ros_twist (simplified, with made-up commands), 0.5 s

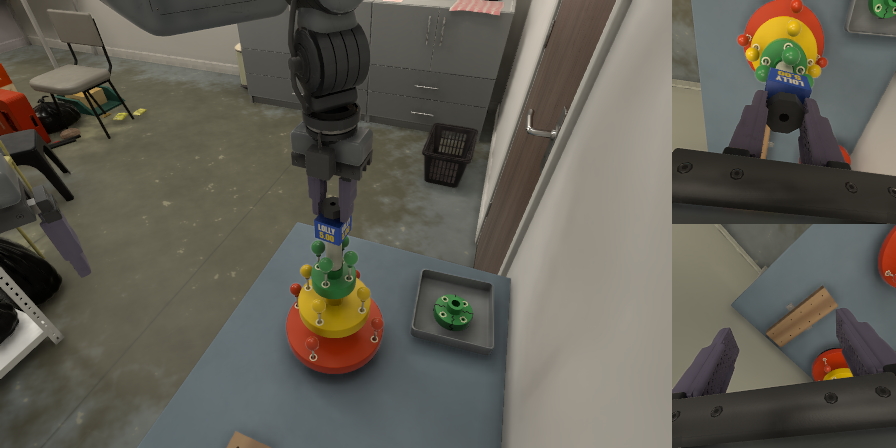R 376 -380 1149, 0 0 -100, 0 100 0, 94. L 407 -24 1087, 0 0 -100, 87 49 0, 33. Base. Camera 744 -276 1429, -59 45 -67, 61 79 -1

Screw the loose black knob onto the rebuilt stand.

right_twist: {linear: {x: 0.000, y: 0.000, z: 0.000}, angular: {x: 0.00, y: 0.00, z: 0.00}}
right_gripper: {position: 0.094}
left_twist: {linear: {x: 0.000, y: 0.000, z: 0.000}, angular: {x: 0.00, y: 0.00, z: -1.97}}
left_gripper: {position: 0.026}
cmd_vel: {linear: {x: 0.000, y: 0.000}, angular: {z: 0.000}}
